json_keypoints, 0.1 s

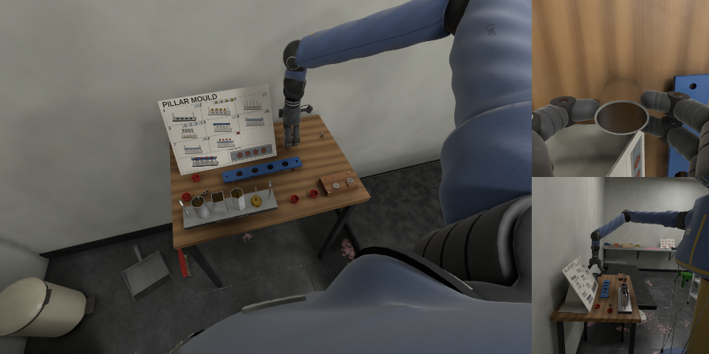R 776 -409 63, 1 0 -100, -97 26 -1, 43, tips 0 -35 159, 15 31 160, -15 30 160. Head -22 53. Camera 126 -36 783, 55 -22 -81, -38 -92 0
{"arm": {"points": [774.7, -409.3, 182.8, 806.1, -417.4, 63.1, 745.2, -401.3, 62.6], "thumb": [0.0, -34.7, 159.4], "index": [15.2, 31.2, 160.1], "middle": [-15.2, 30.4, 159.9]}, "head": [-0.390, 0.932]}

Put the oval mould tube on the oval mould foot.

{"arm": {"points": [775.3, -409.1, 187.0, 799.7, -415.3, 67.2, 752.8, -402.9, 66.8], "thumb": [0.0, -26.6, 156.1], "index": [15.2, 23.2, 157.9], "middle": [-15.2, 23.7, 157.8]}}
